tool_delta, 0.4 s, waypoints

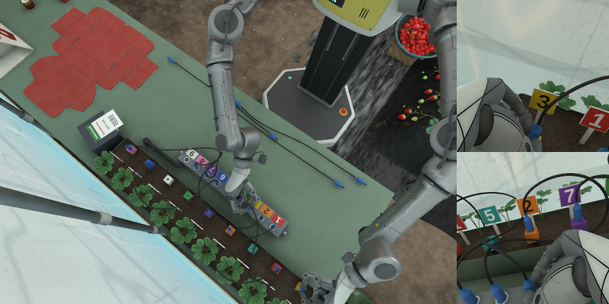R 41 950 129, 47 66 -59, -80 4 -60, 3, tips 18 39 121, 19 66 124, 7 49 68, -11 47 61. L 183 907 -106, -72 69 13, 15 -3 99, 3, tips 18 -39 121, 19 -67 123, 7 -49 67, -11 -47 60. Base. Camera 1817, -3 95 32, 100 3 0

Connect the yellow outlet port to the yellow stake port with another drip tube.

R489461418499476494507t499494501i500503499m500499506r500498506 L484553447500478508505t499505500i499498500m500501506r500502505 B500500500
